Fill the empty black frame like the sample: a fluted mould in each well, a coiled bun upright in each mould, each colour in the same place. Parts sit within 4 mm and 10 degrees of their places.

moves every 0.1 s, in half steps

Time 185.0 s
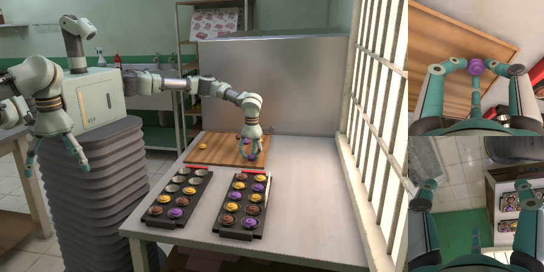C520 R399586439500600500582500558142t500418647i571541647m429541647e337546412 L546647569500600500557500418035t500525646i523487647m477487646e498575620

Lt500497499i494503498m505503498
Lt500496499
hold
hold
Lm505502499
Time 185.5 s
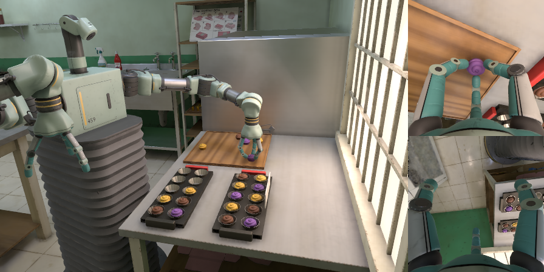C520 R399586439500600500582500558142t500418647i571541647m429541647e337546412 L546647569500600500557500418033t500524646i521488646m478488646e498575620

hold
hold
L496496499
hold
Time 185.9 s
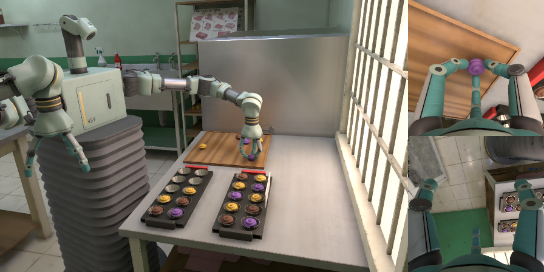C520 R399586439500600500582500558142t500418647i571541647m429541647e337546412 L546647569500600500557500418032t500524646i521488646m479488646e498575620

hold
hold
L498484502
L498470502
